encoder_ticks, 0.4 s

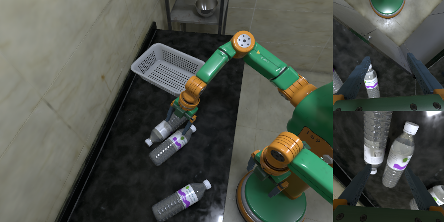R joints -32 122 21 95 103 -58 0, 427 -358 125, 34 -11 -93, -32 92 -22, 73. L joints 118 3 -89 78 -63 98 -103, 329 -18 205, 0 0 -100, 0 100 0, 80. Torso joints 733. Camera 603 63 906, -19 -53 -83, -87 48 -11
1688,3431,2289,3124,3217,1390,2048,73,3396,2086,1035,2940,1336,3162,879,80,733

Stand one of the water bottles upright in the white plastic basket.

1723,3332,2247,3217,3131,1501,2181,73,3396,2086,1035,2940,1336,3162,878,80,733
